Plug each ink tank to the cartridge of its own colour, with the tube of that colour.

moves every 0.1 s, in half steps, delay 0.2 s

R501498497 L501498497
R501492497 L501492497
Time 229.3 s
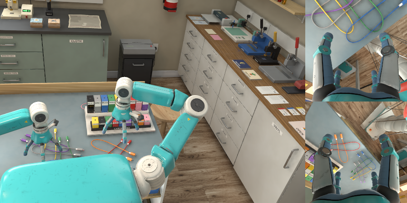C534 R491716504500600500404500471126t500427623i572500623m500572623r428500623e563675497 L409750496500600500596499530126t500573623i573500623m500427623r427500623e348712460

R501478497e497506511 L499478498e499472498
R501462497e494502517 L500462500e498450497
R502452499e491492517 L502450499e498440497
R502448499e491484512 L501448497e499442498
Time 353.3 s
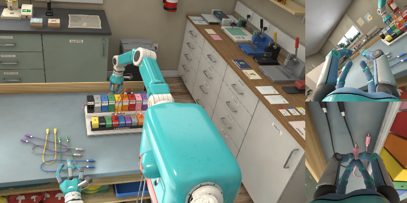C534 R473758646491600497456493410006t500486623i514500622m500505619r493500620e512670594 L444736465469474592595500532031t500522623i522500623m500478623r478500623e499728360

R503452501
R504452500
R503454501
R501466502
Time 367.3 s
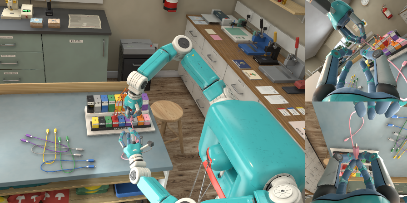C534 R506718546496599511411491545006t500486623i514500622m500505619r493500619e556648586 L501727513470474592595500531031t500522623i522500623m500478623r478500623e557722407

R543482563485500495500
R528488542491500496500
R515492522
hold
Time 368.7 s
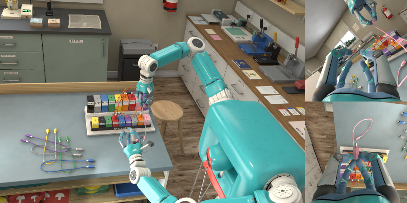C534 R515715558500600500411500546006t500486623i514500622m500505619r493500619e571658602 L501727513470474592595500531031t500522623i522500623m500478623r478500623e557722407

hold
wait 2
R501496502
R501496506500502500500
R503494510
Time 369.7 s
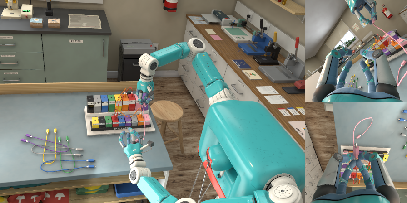C534 R515714561499600501413498549006t500486623i514500622m500505619r493500619e573659604 L500727513470474592595500531031t500522623i522500623m500478623r478500623e557722407

R503490521501506502500
R503492521501506502500
R503494521499508503500
R502496520499508503500e508520514
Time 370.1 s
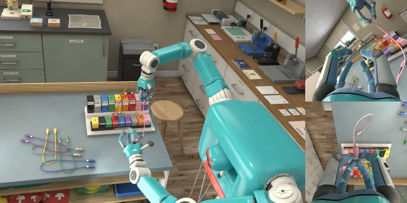C534 R515713566498600502415497553006t500486623i514500622m500505619r493500619e576661605 L501727513470474592595500531031t500522623i522500623m500478623r478500623e557722407

R503498517499506503500e505526513
R501498513498506501500e501532513
R499502510497504499500e497534511
R497504506496502500500e492532507
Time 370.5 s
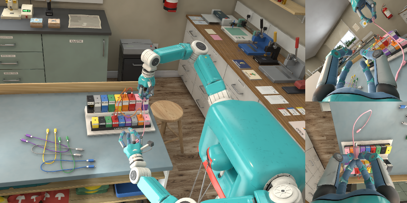C534 R515713569497600501418497557006t500486623i514500622m500505619r493500619e577665608 L501727513470474592595500531031t500522623i522500623m500478623r478500623e557722407

R497504502497502499500e492530507
R497504495497502499500e486530503
R494504490497498499500e482526501
R492504486497496499500e478524498
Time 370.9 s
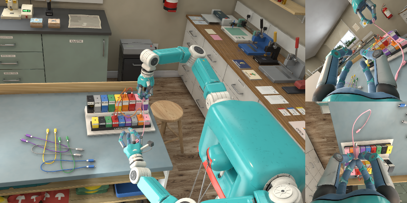C534 R514714568497600498418499558006t500486623i514500622m500505619r493500619e575672609 L501727513470474592595500531031t500522623i522500623m500478623r478500623e557722407

R493504483499496498500e475522496
R491504480499496498500e474518494
R490502478499494498500e474520494
R492498477499494498500e473518492
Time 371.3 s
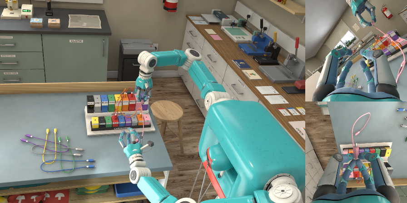C534 R512716565499600497417500555006t500486623i514500622m500505619r493500619e570677609 L501727513470474592595500531031t500522623i522500623m500478623r478500623e557722407

R492498477500494500500e473508490
R492498477502494499500e476502491
R493496479502494499500e476506491
R494494481503494501500e479506491
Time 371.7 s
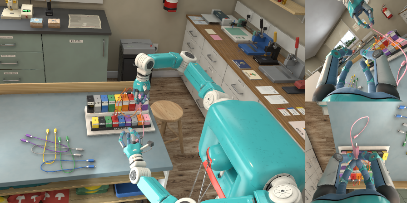C534 R510716560500600498414501551006t500486623i514500622m500505619r493500619e564679607 L501727513470474592595500531031t500522623i522500623m500478623r478500623e557722407

R496494484503494501500e481502490
R497494486502494499500e484502493
R497496490e487502494
R499496494500498500500e494500497
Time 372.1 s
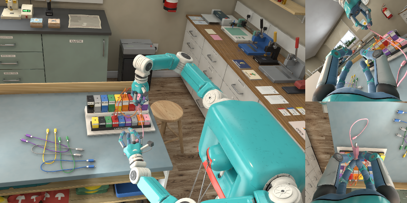C534 R508715556500600499412500547006t500486623i514500622m500505619r493500619e560680605 L501727513470474592595500531031t500522623i522500623m500478623r478500623e557722407

R501496497e496498498
Re500500500
R502498499
hold
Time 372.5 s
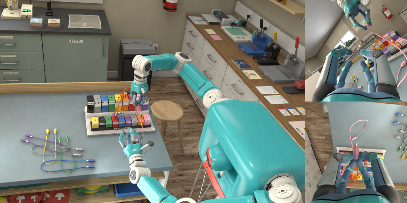C534 R508715555500600499411500546006t500486623i514500622m500505619r493500619e559680604 L501727513470474592595500531031t500522623i522500623m500478623r478500623e557722407

hold
R491502484506500503500e476504486
R477508463515500505500e449512471
R457514437522500506500e419512447
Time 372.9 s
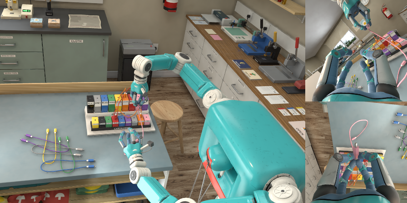C534 R507716554499600501411499546006t500486623i514500622m500505619r493500619e557680603 L501727513470474592595500531031t500522623i522500623m500478623r478500623e557722407

R447520422527500508500e406506427
R453518417527498510500e410500418
R467516422521498509500e431492427 L503496498e499496498
R488514442512500505500e457484449 L504496500498500501500e497502495
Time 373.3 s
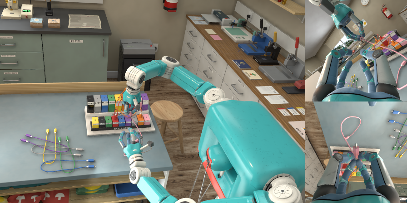C534 R496720536493597522411484543006t500486623i514500622m500505619r493500619e538682589 L500727513470474592595500531031t500522623i522500623m500478623r478500623e557721407

R504510463504500502500e482488476
R508500482e495488491
hold
R503498501
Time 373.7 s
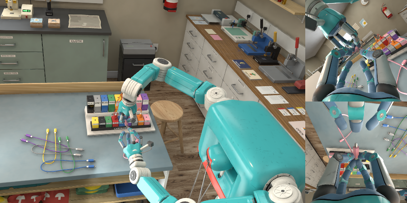C534 R495722530491596525412481543006t500486623i514500622m500505619r493500619e532679581 L500727513470474592595500531031t500522623i522500623m500478623r478500623e557722407

hold
hold
hold
hold
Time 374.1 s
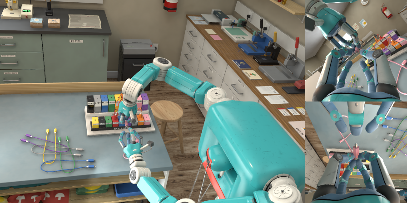C534 R495722530492596525412481543006t500486623i514500622m500505619r493500619e532679581 L500727513470474592595500531031t500522623i522500623m500478623r478500623e557722406

hold
R510498478517506506500e479484466 L503498501
R519500457530510513500e462474437 L504498502502502499500
R518502451524506509500e466472436 L502498499
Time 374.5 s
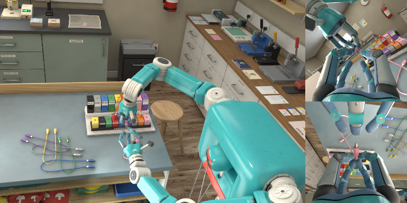C534 R496722528491595530413478544006t500486623i514500622m500505619r493500619e530677579 L501727513470475592595500531031t500522623i522500623m500478623r478500623e557722406

R515506462e481476458 L502498499500500500500
R510504478e492482477
R509500488e497490490 Lt500495500i496500500m500504500r504500500
R505498493e499496498 Li495500500m500505500r505500500
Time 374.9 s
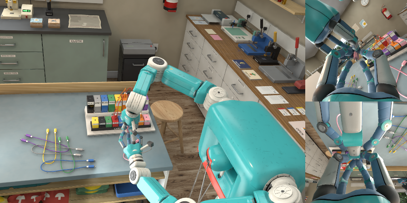C534 R499724520488591540415469543006t500486623i514500622m500505619r493500619e525672569 L501727513470474592595500530030t500522623i522500623m500478623r479500623e557722407

Lt500494500i495500500m500505500r505500500
Lt500494500i495500500m500505500r505500500
Lt500495500i495500500m500506500r505500500
Lt500494500i495500500m500506500r505500500
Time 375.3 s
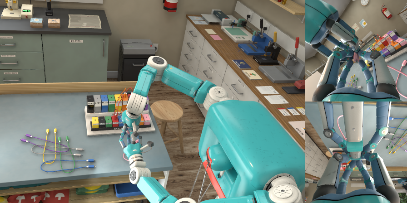C534 R499724519488591540415470543006t500486623i514500622m500505619r493500619e525671568 L501727513470474592595500531020t500515623i517500623m500482624r484500623e557722407

Lt500494500i495500500m500507499r505500500
Lt500499500i494500500m500508499r505500500
Li499500499m500507499r501500499
Lt500495497i495500497m500505497r505500497
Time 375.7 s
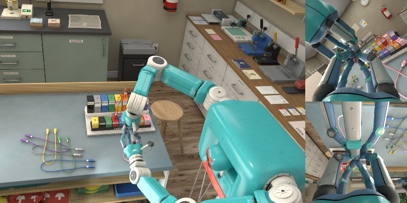C534 R499723519488591540415470543006t500486623i514500622m500505619r493500619e525671568 L501727513470474592595500531010t500510624i512500624m500487624r488500624e557722407

Lt500489495i489500494m500510494r512500494
L501496502t500486492i483500490m500515490r517500490
Ri484500492m500493496r509500495 Lt500487493m500517490r517500490
Rt500507496i489500495m500498499r504500498
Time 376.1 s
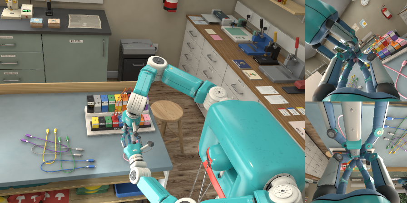C534 R499724519488591540415470543006t500486623i514500622m500505619r493500619e525672568 L501727513471474592595500530007t500509623i511500623m500488623r489500623e557722407

R503498501t500500499i499500499m500507503r494500502
Rt500495500i505500501m500514504r488500503 Lt500492496i489500494m500512493r511500494
Rt500494500i506500501r488500503 Lt500491496i488500494m500513493r512500494
Rt500495500i506500501 Lt500490495i487500493m500515492r514500493
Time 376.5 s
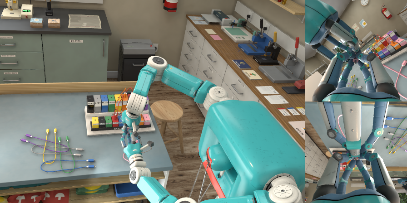C534 R499724519488591540415470543017t500483623i517500623m500514622r486500622e525672568 L501727513471474592595500530007t500509623i511500623m500488623r489500623e557721407

Rt500496501m500504501 Lt500489493i485500491m500516490r516500491
Rt500498501i504500501 Lt500488493i484500491m500517490
R503498501497500499500t500497500i507500501m500504500r496500500
R502498503484500495500i508500501e515484522
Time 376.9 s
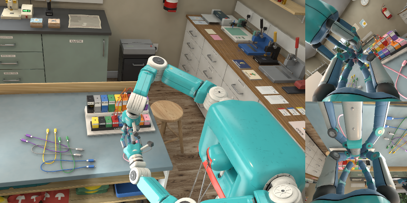C534 R499724519488591540415470543027t500479623i519500623m500519623r480500623e525672568 L501727513470474592595500531007t500508623i511500623m500488623r489500623e557722407

R499498507465498490500i508500501m500503500
R499498514444496483500i508500501
R497500520430496478500
R495498519424496476500 Lt500492496i489500494m500512494r511500494
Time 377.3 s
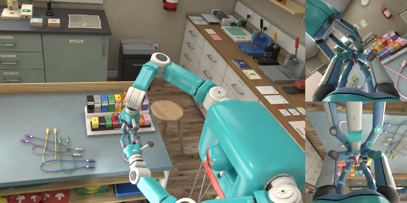C534 R499724520497600509412493548033t500476623i526500623m500523623r477500623e531671578 L501727513470474592595500531007t500508623i511500623m500488623r489500623e557722407

R494498517424496476500i498500500
R495500515424496476500i496500500 Lm500513493
R497502511423498474500i495500500
R500504504423498474500
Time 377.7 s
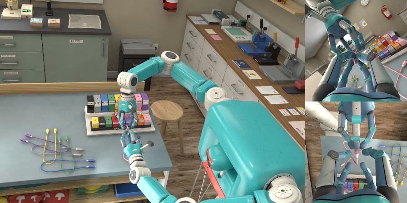C534 R498724523513591460413530540033t500476623i526500623m500523623r477500623e544676594 L501727513470474592595500531007t500509623i511500623m500488623r489500623e557721407

R502506499424500476500
R502506495427500477500
R504508491430500478500e504594500
R508508486447500484500e504592495
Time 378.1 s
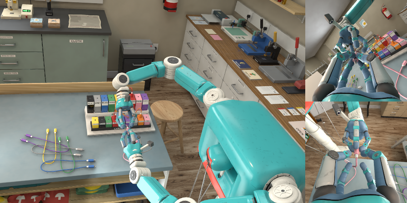C534 R498725522528546416423563509033t500476623i523500623m500523623r477500623e548688598 L501727513470474592595500531007t500509623i511500623m500488623r489500623e557721407

R509506483470500492500t500504500i495500500m500496500r504500500e506564494
R508500486488500495500t500505500i494500500r505500500e502532495
R505500493496500498500t500505500i494500500m500495500r505500500
Rt500505500i494500500m500495500r505500500
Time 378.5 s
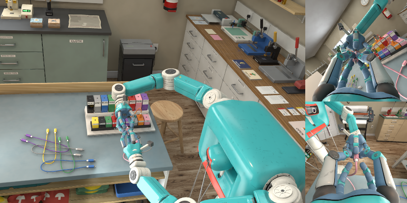C534 R499726519530526408427568496028t500479623i520500624m500521623r479500623e549702597 L501727513470474592595500531007t500509623i511500623m500488623r489500623e557721407

Rt500505500i494500500m500495500r505500500
R503496501t500505500i494500499m500495500r505500500
R503496501t500505500i494500499m500495500r505500500
Rt500505500i494500500m500495500r505500500
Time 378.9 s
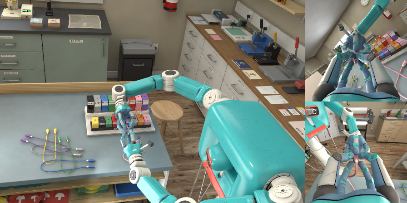C534 R499726518530526408427569496016t500485623i514500624m500515623r485500623e549702597 L501727513470474592595500531007t500509623i511500623m500488623r489500623e557721407

Rt500505500i499500500m500495500r505500500
Rt500500499i500500499m500499500
Rt500504497i491500495m500493496r507500496
Rt500508495i485500492m500488493r512500493
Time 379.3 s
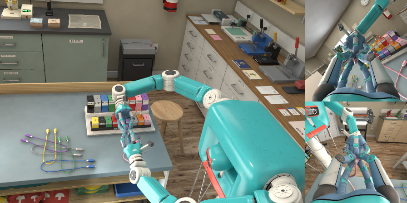C534 R499726519530526408427569496010t500489624i513500624m500512624r488500624e549702597 L501727513470474592595500531007t500509623i511500623m500488623r489500623e557721407

Rm500488493
hold
hold
R503498501t500514492i478500486m500480487r520500487 Lt500496498i494500497m500507497r506500497
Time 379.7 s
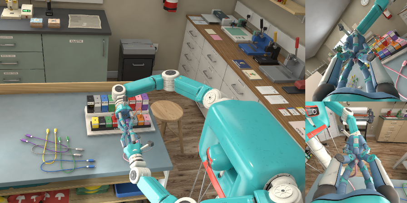C534 R499726518530526408427569496008t500490622i511500623m500511623r489500623e549702597 L501727513471474592595500530007t500509623i511500623m500488623r489500623e557721407

R504496502501498502500t500522485i467500474m500469476r531500475e499508498 L501496497t500501500i499500500m500501500r501500500
R496488518t500525481i463500467m500465469r535500468e502512499 Lt500502500i501500500m500498500r499500500
R490480540e505512502 Lt500502500i502500500m500497500r498500500
R491474569508500502500t500527478i461500462m500463464r537500464e515500510 L502498499t500503499i504500499m500496499r497500499
R500480590519500505500t500524482i464500468m500466470r534500470e523484519 L505498497t500510500i510500500m500491500r491500500
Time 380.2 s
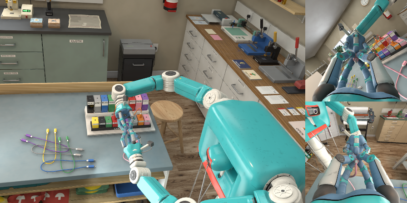C534 R498725521530526408427568495006t500491622i510500623m500510622r490500622e550704597 L500727513470474592595500531011t500511624i512500623m500487623r488500624e557721407

R519496602535502510500 L511504480t500510500i508500500m500493500
R535514602550502515500 L516510456i506500500
R543520600557502516500 L526518425
R545522599557502516500t500525480i463500465m500464467r536500467 L533524405
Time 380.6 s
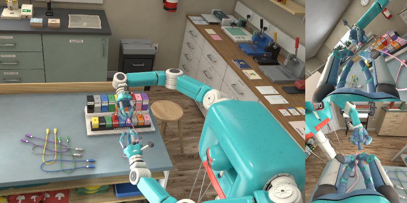C534 R501725544526550418422562513006t500491622i510500623m500510622r490500622e558695604 L502729508470474592595500531028t500521624i520500623m500479623r480500623e557723401

R545522599556504517500r535500467 L534526402r499500500
R545522599556504517500 L531522413
R545526599555502515500t500524482i464500468m501466470r534500470 L525516435
R542530598553502516500 L516510456
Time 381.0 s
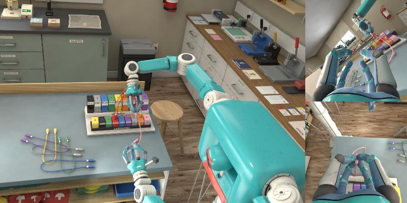C534 R509730564517579441417544535006t500491622i510500623m500510622r490500622e572673609 L508734490470474592595500531030t500522624i522500623m500478623r479500623e562727380

R538538596550504515500e531402469 L508504477
R534544593547502515500
R528548581539500512500
R521550566532500507500m501466469
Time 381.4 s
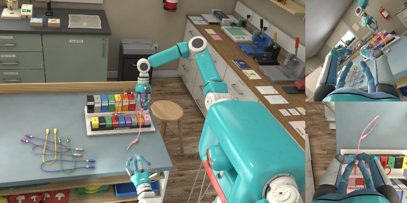C534 R518739586506597476415517549006t500491622i510500623m500510622r490500622e579652603 L511736481470474592595500531030t500522624i522500623m500478623r478500623e564727375

R514540549524500505500m501466469
R510526534516500505500m501466469
R506510515m501466470
Rm501466470
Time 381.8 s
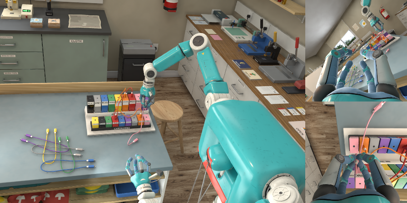C534 R521749599501600498414502551006t500491622i510500623m500510622r490500622e579650602 L511736482471474592595500531030t500522624i522500623m500478623r478500623e564727375

hold
hold
hold
hold
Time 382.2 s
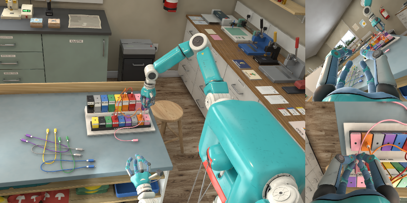C534 R522750600500600500414500551006t500491622i510500623m500510622r490500622e579650602 L511736482471474592595500531030t500522624i522500623m500478623r478500623e564727375

hold
R501498502
hold
hold
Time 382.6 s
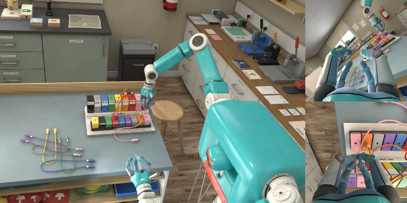C534 R522750600500600500414500551006t500491622i510500623m500510622r490500622e579650602 L511736482471474592595500531030t500522624i522500623m500478623r478500623e564727375

hold
hold
hold
hold
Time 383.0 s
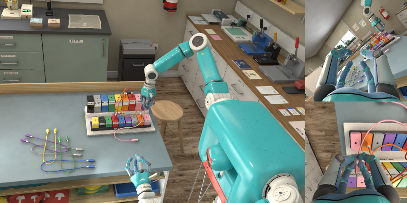C534 R522750601500600500414500551006t500491622i510500623m500510622r490500622e579650602 L511736482471474592595500531030t500522624i522500623m500478623r478500623e564727375

Rm501466469r534500469
hold
hold
Rm501466469
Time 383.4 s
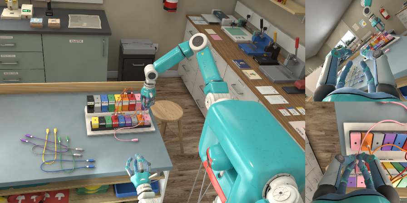C534 R522750601500600500414500551006t500491622i510500623m500510622r490500622e579650602 L511736482471474592595500531030t500522624i522500623m500478623r478500623e564727375

Rm501466469
Rm501466469
R505504493m501466469
R510516481497500499500m501466469
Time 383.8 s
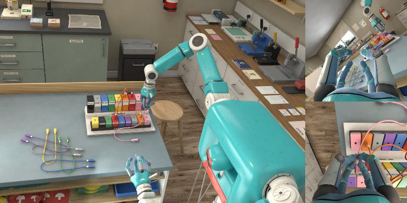C534 R522750601500600500414500551006t500491622i510500623m500510622r490500622e579650602 L511736482471474592595500531030t500522624i522500623m500478623r478500623e564727375

R511526475496500500500m501466469
R508530477m501466469
R505526485m501466469
R502516496m501466469
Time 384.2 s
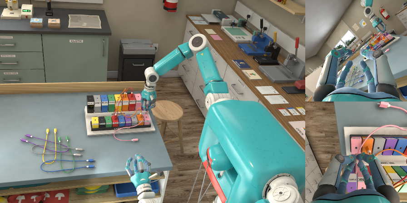C534 R523754597500600498414501551006t500491622i510500623m500510622r490500622e578653603 L511736482471474592595500531030t500522624i522500623m500478623r478500623e564727375

R502508503m501466469
R501506506m501466469
R500508504499500498500m502466469
R503508501m502466469
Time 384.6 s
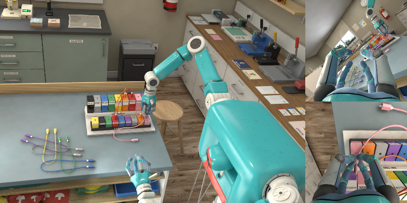C534 R524758596500600498414501551006t500491622i510500623m500510622r490500622e577656604 L511736482471474592595500531030t500522624i522500623m500478623r478500623e564727375

R504510500499502498500t501526479i461500462m501463464r537500464
Rt501529475i459500456m501460458r539500458
R503508501499500498500t501531471i457500449m501459452r541500452
Rt501531471m501459452
